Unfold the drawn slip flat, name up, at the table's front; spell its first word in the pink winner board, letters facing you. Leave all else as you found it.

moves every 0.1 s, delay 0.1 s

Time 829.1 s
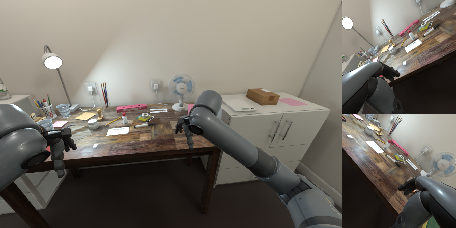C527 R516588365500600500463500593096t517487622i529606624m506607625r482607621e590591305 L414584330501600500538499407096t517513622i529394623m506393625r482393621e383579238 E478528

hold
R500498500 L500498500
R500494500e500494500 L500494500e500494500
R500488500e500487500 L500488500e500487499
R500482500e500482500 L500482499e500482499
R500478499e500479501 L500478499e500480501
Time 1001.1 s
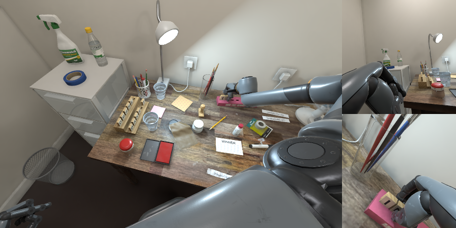C552 R588645397507600505505495600012t517533623i525561624m506561625r486543556e608545303 L405625256542565564534554423000t524456581i523453624m506456575r487460567e437573143 E478552

Rm500504500r500499502
Rt500498500r500499505
Rr500498506
R500499500t500499500r500498506
R500490500r500499505
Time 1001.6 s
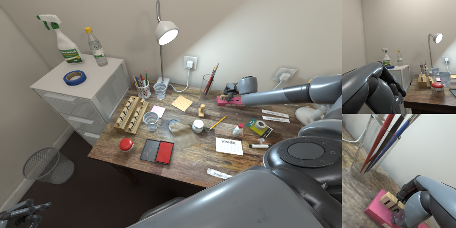C552 R588645397507600505505495600018t517530623i525564625m506565625r487540563e608545303 L405625256542565564534554423000t524456581i523453624m506456575r487460567e437573143 E478552

R499480499r500500504
R492472493500497501500
R482470485500494502500
R472477477499491503500
R465486472499488505500
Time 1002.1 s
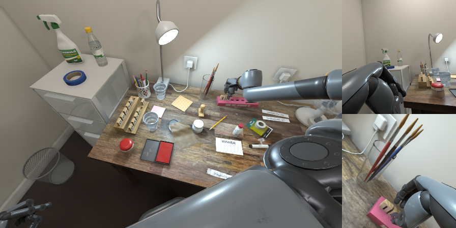C552 R580632391504600505497495600019t517529623i525564625m506565625r487540566e611535296 L405625256542565564534554423000t524456581i523453624m506456575r487460567e437573143 E478552

R462489470499488506500
R462490469499488505500
R461490469500487505500
R460490470500487506500
R459491472499487506500
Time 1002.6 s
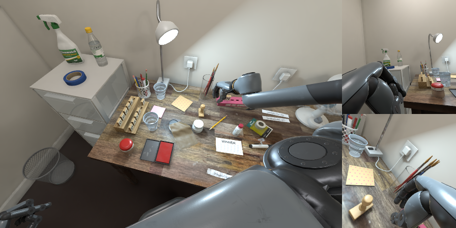C552 R556625372492600504472494596019t517529623i525564625m506565625r487540567e613530289 L405625256542565564534554423000t524456581i523453624m506456575r487460567e437573143 E478552

R458492475499487505500
R455493480499487505500
R453493484499488506500
R451495489499488506500
R451496493500488505500
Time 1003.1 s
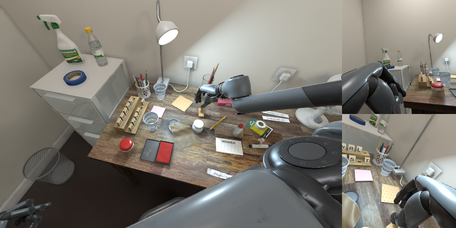C552 R533622363483598500452491588019t517529623i525564625m506565625r487540567e612532293 L405625256542565564534554423000t524456581i523453624m506456575r487460567e437573143 E478552

R450496497500488504500
R450497500499489504500e486514527
R450498502499489505500e482513529
R450497502500489505500e479513529
R450497502500489505500e478511528
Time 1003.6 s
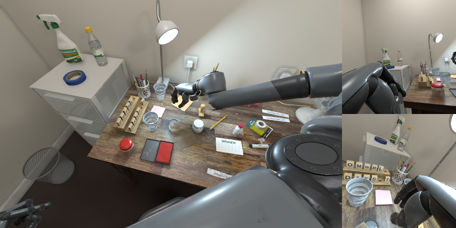C552 R502620362474596494434487574019t517529623i525564625m506565625r487540567e603540307 L405625256542565564534554423000t524456581i523453624m506456575r487460567e437573143 E478552

R450498502500488505500e474511528
R450500502500487505500e470507528
R451502502500486506500e464501528
R455504502500484507500
R460506502500484507500
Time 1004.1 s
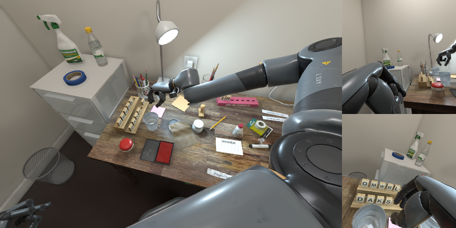C552 R475621363466593484418479553019t517529623i525564625m506565625r487540567e584541323 L405624256542565564534554423000t524456581i523453624m506456575r487460567e437573143 E478552

R466507503500484507500
R470508503500484506500
R472509503500484506500
R474513502500485506500
R479521501500487506500
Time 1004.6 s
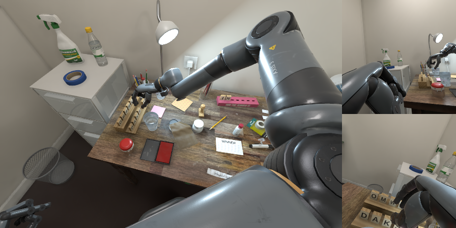C552 R459626364462589474409470529019t517529623i525564625m506565625r487540567e556536332 L405625256542565564534554423000t524456581i523453624m506456575r487460567e437573143 E478552

R484530501500490504500
R491528500500495503500e485533502
R497521499e498525500
R500511500
hold
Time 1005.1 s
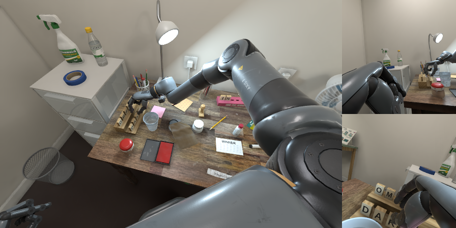C552 R455638364461587470408466520019t517529623i525564625m506565625r487540567e547550332 L405625256542565564534554423000t524456581i523453624m506456575r487460567e437573143 E478552

R500500500500500500500
hold
R500500500
hold
R500504500500500501500
R500509500500500502500
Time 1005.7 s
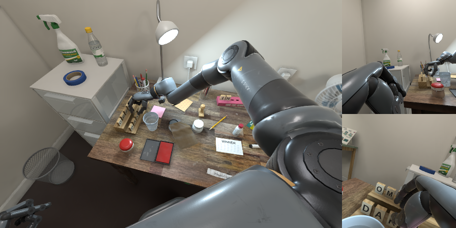C552 R455639364461587470408465520019t517529623i525564625m506565625r487540567e547551332 L405625256542565564534554423000t524456581i523453624m506456575r487460567e437573143 E478552

R499511499500500502500
R499511499501500502500
R500511499501500502500
R500510500501500502500
R500506500
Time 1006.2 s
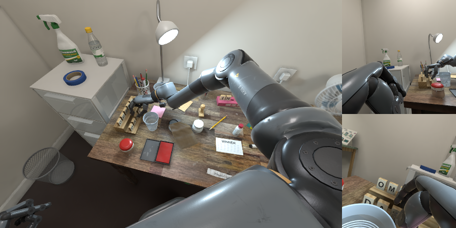C552 R454645364458586471410462519019t517529623i525564625m506565625r487540567e547558332 L405625256542565564534554423000t524456581i523453624m506456575r487460567e437573143 E478552

hold
hold
Rt500501500i500498500m500497499
Rt500504500i500495500m500494500
hold
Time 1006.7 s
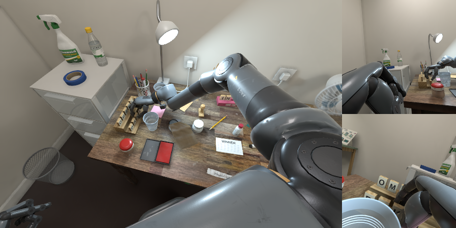C552 R454646364457586471410461519015t517530623i525562625m506562625r487540567e547558332 L405625256542565564534554423000t524456581i523453624m506456575r487460567e437573143 E478552

Rt500504500i500495500m500495500
Rt500499500i500495500m500494500
Ri500500499m500494500
Rt500503499i500498499m500499499
Rt501510498i500497499m500499498r500500499
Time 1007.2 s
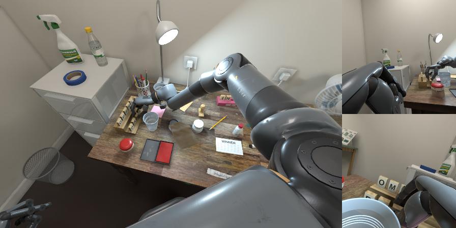C552 R454646364457586471410461519010t517531623i525559624m506557625r487540567e547558332 L405625256542565564534554423000t524456581i523453624m506456575r487460567e437573143 E478552

Rt501514496i500494498m500498497r500500497
Rt501514496i499493498m500495497
Rr500500497
Rr500500497
Rr500500497
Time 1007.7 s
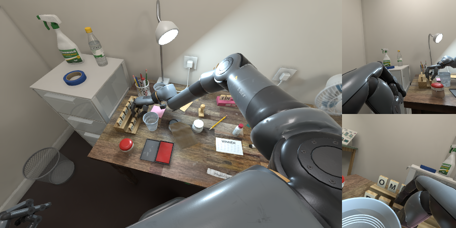C552 R454646364457586471410461519007t517534623i525558625m506557624r487541562e547558332 L405625256542565564534554423000t524456581i523453624m506456575r487460567e437573143 E478552

R499499500499500499500r500500497
R499498501499500496500
R499497501499500495500m500495498r500501497
R499497501499500495500
R500498500499500495500
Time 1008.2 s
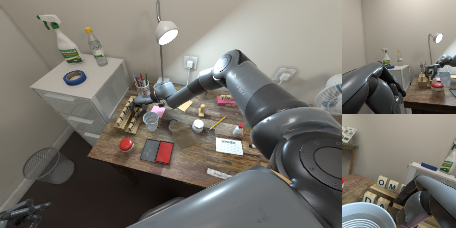C552 R454645364463588470407468520007t517534623i525558625m506557624r487541558e545555332 L405625256542565564534554423000t524456581i523453624m506456575r487460567e437573143 E478552

R499497500499500495500r500501499
R499498500499500494500e496493500
R499497500499500494500
R500497500499500495500
R499497500499500495500e497496500
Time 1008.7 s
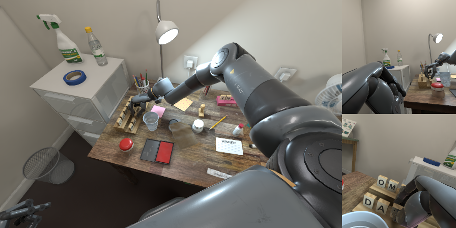C552 R454643364472590468405478521007t517534623i524558625m506557624r487542557e542550332 L405624256542565564534554423000t524456581i523453624m506456575r487460567e437573143 E478552

R499498500499500495500
R500498501499500495500
R499497501499500495500e493495500
R499497500499500494500
R499498500499500494500e493495499
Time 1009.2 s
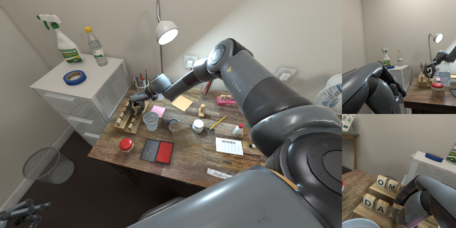C552 R454642364481592466403488521007t517534623i524558625m506557624r487542557e538548332 L405625256542565564534554423000t524456581i523453624m506456575r487460567e437573143 E478552

R500497501499500495500
R500489500499500497500e501493501
R500480499499500498500e507488501
R503468500500501499500e518481501
R508460500501504501500
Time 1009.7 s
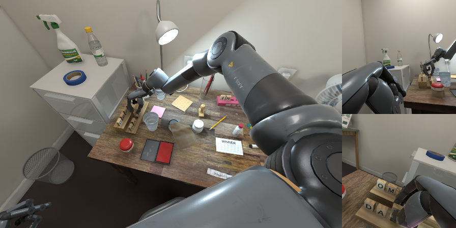C552 R454634364486593465403494522007t517534623i524558625m506557624r487542557e541542332 L405625256542565564534554423000t524456581i523453624m506456575r487460567e437573143 E478552

R519467500501509503500
R529479499502514504500
R534487498502517505500
R536491497502517506500t502512496i499492497r500501499
R540493497502517506500
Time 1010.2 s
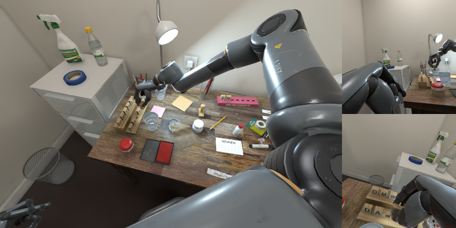C552 R471621363469592476414484549007t517534623i524558624m506557624r486543557e569535329 L405624256542564564534554423000t524456581i523453624m506456575r487460567e437573143 E478552

R544494497502517505500
R547496497502515505500
R548499497501513504500
R545501498501511503500
R540502499501509503500
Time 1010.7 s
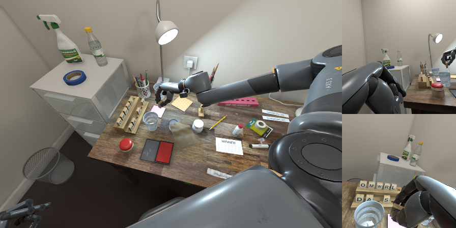C552 R494619363458590488430477567007t517533623i524557624m506557624r486543556e599544312 L405624256542565564534554423000t524456581i523453624m506456575r487460567e437573143 E478552

R537502499501508503500
R535502499501507503500
R534503499500507503500
R533503499500507502500
R534502499501507502500
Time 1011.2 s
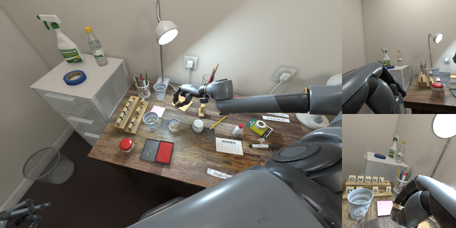C552 R513620362454589496441473576007t517533623i524557624m506557624r486543556e613550295 L405624256542565564534554423000t524456581i523453624m506456575r487460567e437573143 E478552

R535502500501507502500
R537503500501507502500
R541503502501508503500
R548503504501510503500
R553504508502511503500
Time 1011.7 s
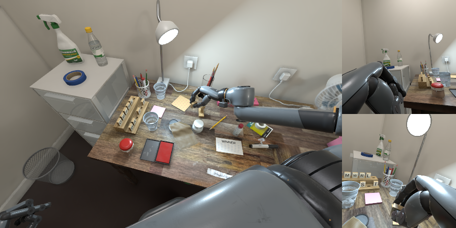C552 R538621364450586506456468584007t517533623i524557624m506557624r486543556e621553277 L405624256542564564534554423000t524456581i523453624m506456575r487460567e437573143 E478552

R553504511502512503500
R552504515501512504500
R550504519501511504500
R547504522502511503500
R545504524502512503500t503513497m500496499
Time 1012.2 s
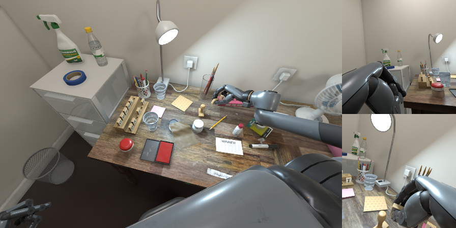C552 R563623373447583519475463590007t517533623i524557624m506557624r486543556e623559266 L405624256542565564534554423000t524456581i523453624m506456575r487460567e437573143 E478552

R545503526502512503500
R545503526501511503500
R545503525501511503500
R545504525502511503500
R539511522502510502500
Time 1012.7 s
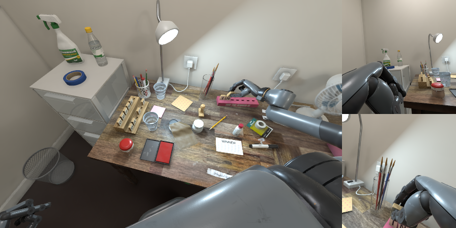C552 R590625389447578534498459591007t517533624i524558624m506557625r486543556e621565269 L405624256542565564534554423000t524456581i523453624m506456575r487460567e437573143 E478552

R530520518501508502500
R519524512501505501500
R508522505
R501515501
hold
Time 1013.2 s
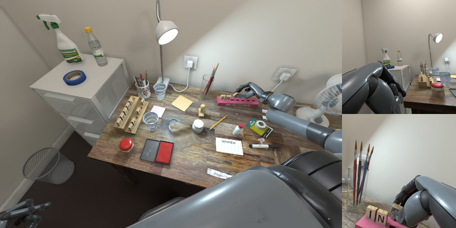C552 R597635394448577538504458591007t517533624i524558624m506557625r486543556e618574273 L405624256542565564534554423000t524456581i523453624m506456575r487460567e437573143 E478552

R500501499500501500500
hold
hold
R498503500502500499500
R497509500505501498500
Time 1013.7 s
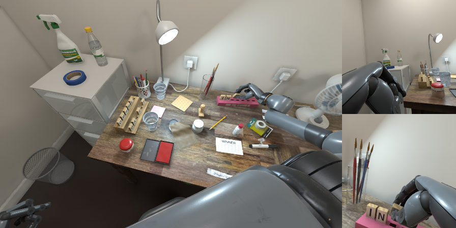C552 R597635393449577539505457590007t517533624i524558624m506557625r486543556e617576272 L405624256542565564534554423000t524456581i523453624m506456575r487460567e437573143 E478552

R498511499504502498500
R499509500
R499507500
R500505500
R501503499
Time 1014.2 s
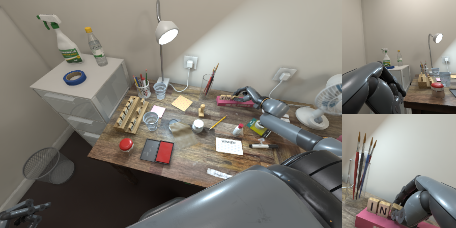C552 R597640393451576543506454589007t517533624i524558624m506557625r486543556e615581271 L405624256542565564534554423000t524456581i523453624m506456575r487460567e437573143 E478552

R502502497
R503501497498500499500
R501500500494501498500
R499500504491501498500
R499500505490501497500
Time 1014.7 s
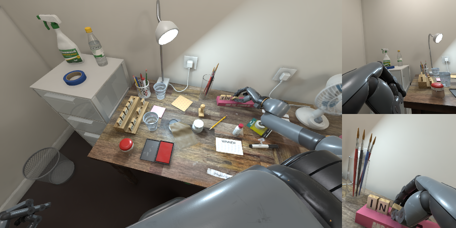C552 R597641393453580537506461592007t518534624i524557624m506558625r486543556e616577273 L405624256542565564534554423000t524456581i523453624m506456575r487460567e437573143 E478552

R499500505490501496500
R498501505489501496500
R498502505489500495500
R497503505490500494500
R497504505490500495500
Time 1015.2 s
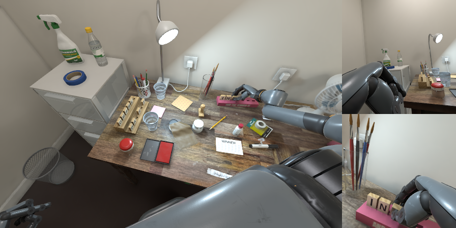C552 R597642396461590521504479598007t518534624i524557624m506557625r486543556e617563284 L405625256542564564534554423000t524456581i523453624m506456575r487460567e437573143 E478552

R496505505491500496500t501512496
R499503504493500496500
R500503501
hold
R500503499500500500500
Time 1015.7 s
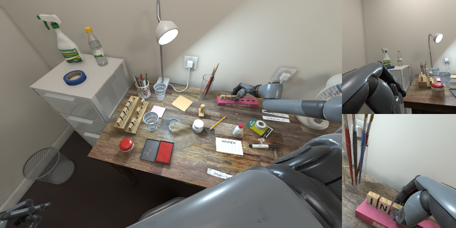C552 R596642397466593512504488599007t518534623i524558624m506557625r486543556e615555292 L405625256542564564534554423000t524456581i523453624m506456575r487460567e437573143 E478552

hold
hold
R500500500
hold
hold
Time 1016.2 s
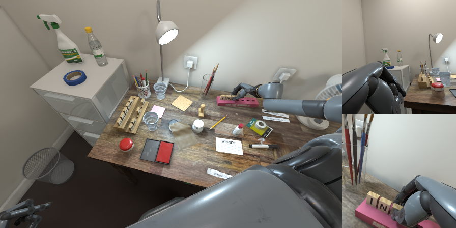C552 R596642397466593512504488599007t518534624i524558624m506557625r486543556e615555292 L405624256542565564534554423000t524456581i523453624m506456575r487460567e437573143 E478552

hold
Rt500512496
Rt500507498i500495499m500497499
Rt500501500i500499500m500499500
R500501500t500499500i500501500m500501500
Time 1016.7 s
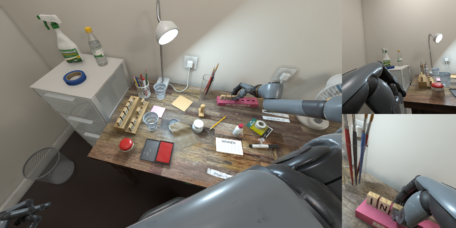C552 R596642397465593513504488599008t517533624i524558625m506558625r486543556e614555292 L405624256542565564534554423000t524456581i523453624m506456575r487460567e437573143 E478552

Rt500499500i500502500m500502500
Rt500498500i500502500m500502500
Rt500498500i500503500m500503500
Rt500494500i501506500m500508500r500499503
Rt500496500m500507499r500498506
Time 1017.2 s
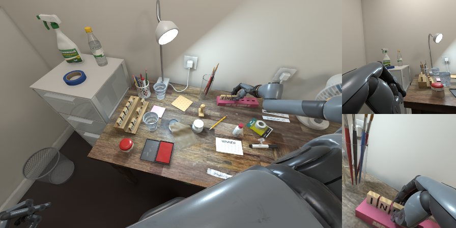C552 R596643397465593512504488599016t517530624i525562625m506562625r486543557e614555292 L405624256542565564534554423000t524456581i523453624m506456575r487460567e437573143 E478552

Rm500504499r500497506
Rr500498506
R500496500r500499505
R500487500
R496478497500499500500
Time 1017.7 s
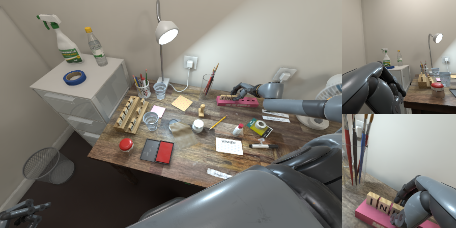C552 R596640397465593512504488599023t517527624i525566625m506566624r487540566e615553291 L405624256542565564534554423000t524456581i523453624m506456575r487460567e437573143 E478552

R487472490500497500500
R476474483500494500500
R465482477500491500500
R460489473500490500500
R459491471500489500500
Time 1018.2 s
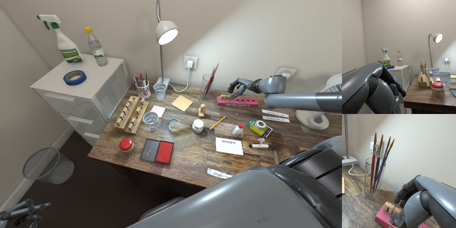C552 R579629385465593508489488599023t517527624i525566625m506566624r487540566e617541285 L405624256542565564534554423000t524456581i523453624m506456575r487460567e437573143 E478552

R459491472500489499500
R458491472500489500500
R457491473499489500500
R457491475499489500500
R457492478500489500500
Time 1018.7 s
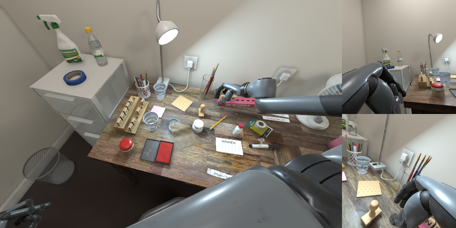C552 R555624370465594500469489594023t517527624i525566625m506566624r487540566e618536282 L405624256542565564534554423000t524456581i523453624m506456575r487460567e437573143 E478552

R459494482500490500500
R461495487500490500500
R466496491499492500500
R473497495499494500500
R477498496500495500500
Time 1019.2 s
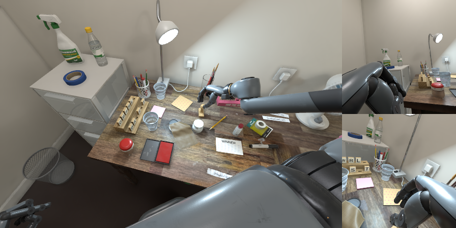C552 R538622364466594494456490589023t517527624i525566625m506566624r487540566e615534287 L405624256542565564534554423000t524456581i523453624m506456575r487460567e437573143 E478552

R478498496500495500500e500511505
R476498496500495500500
R465497497500492499500
R452496500500490499500
R446497501500489499500
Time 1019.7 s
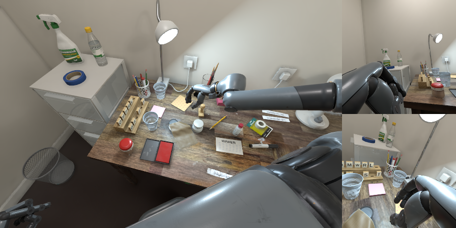C552 R520621362468594490445490583023t517527624i525566625m506566624r487540566e613545294 L405624256542565564534554423000t524456581i523453624m506456575r487460567e437573143 E478552

R447497502500489499500
R448496502500489499500
R448496502500489499500
R448498502500489500500
R447499503501488500500
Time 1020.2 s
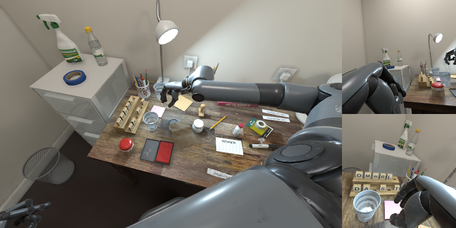C552 R491620363472594482428492569023t517527624i525566625m506566624r487540566e599564310 L405624256542565564534554423000t524456581i523453624m506456575r487460567e437573143 E478552

R448501503501487500500
R448502504500486499500
R448504505500485499500
R448506505501485499500
R449508505501484499500
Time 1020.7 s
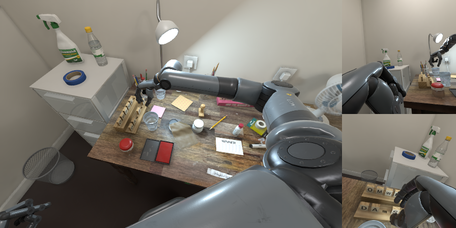C552 R462622365480595476412493546023t517527624i525566625m506566624r487540566e572573324 L405624256542565564534554423000t524456581i523453624m506456575r487460567e437573143 E478552

R450508505500483500500
R454509505500484500500
R461511504501487500500
R476514502501492500500
R491515501
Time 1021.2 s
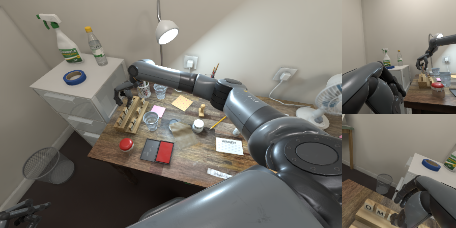C552 R440628366488595470402494521023t517527624i525566625m506566624r487540566e543574327 L405624256542565564534554423000t524456581i523453624m506456575r487460567e437573143 E478552

R499510501501500500500
hold
hold
hold
R501505501
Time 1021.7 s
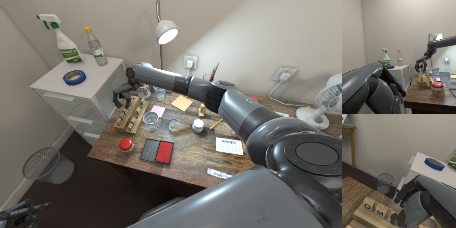C552 R440631367488595471402494521023t517527624i525566625m506566624r487540566e541575326 L405624256542565564534554423000t524456581i523453624m506456575r487460567e437573143 E478552

R501510501
R501512500e497501499
R501512500
R501511501
R501511500
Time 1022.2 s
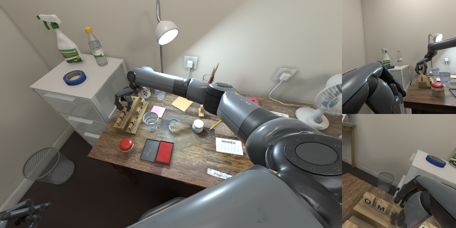C552 R440637367488595471402494521023t517527624i525566625m506566624r487540566e539577325 L405625256542565564534554423000t524456581i523453624m506456575r487460567e437573143 E478552

hold
hold
hold
R500500500
Rt500504500i500497500m500498500
Rt500506500i499495500m500495500
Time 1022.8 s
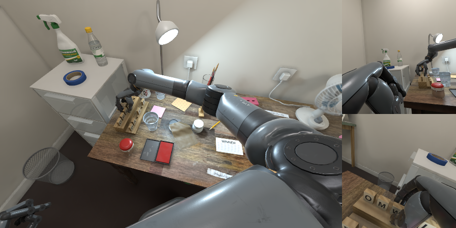C552 R440639367488595471402494521021t517528624i525566625m506566624r487540566e539578325 L405625256542565564534554423000t524456581i523453624m506456575r487460567e437573143 E478552

Ri499494500
Rt499505500i499494500m500495500
Rt499505500i499494500m500495500
Rt500505500i499494500m500495500
Rt500503499i500498499m500499500
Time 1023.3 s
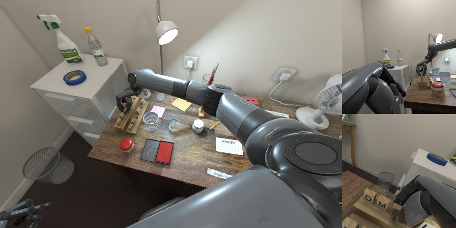C552 R440638367488595471402494521009t516533625i524558626m506559625r487540566e539578325 L405625256542565564534554423000t524456581i523453624m506456575r487460567e437573143 E478552

Rt501508497i500496498m500498498r500500499
Rt502513495i500494497m500496497r500500497
Rt502514495i499493497m500494497
Rr500500497
Ri499492497r500500497
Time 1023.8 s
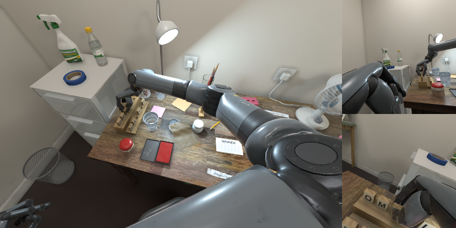C552 R440639367488595471402494521007t517535623i525558625m506559624r487540563e539578325 L405625256542565564534554423000t524456581i523453624m506456575r487460567e437573143 E478552

R500498500r500500497
R500493500r500500497
R500487500
R500482500r500501497
R502478500
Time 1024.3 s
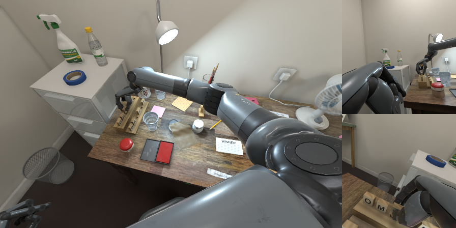C552 R440634367488595471402494521007t517535623i525558625m506559624r487540559e541576326 L405625256542565564534554423000t524456581i523453624m506456575r487460567e437573143 E478552

R512475499500503501500
R524475498501508502500r500501499
R539482497501513504500
R548489495502515505500e568496490
R552493494502516505500
